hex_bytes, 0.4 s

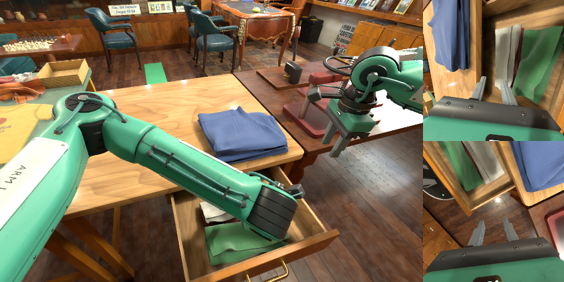R 318 360 374, 0 100 0, 2 0 100, 40. L 79 474 292, -10 78 61, 11 62 -78, 34. Base. Head -8 42. Camera 1311, 0 67 74, 100 0 0

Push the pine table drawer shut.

7AA81B7AF8087FE81BA1D8477F27FC84B812819AFF800800800800800
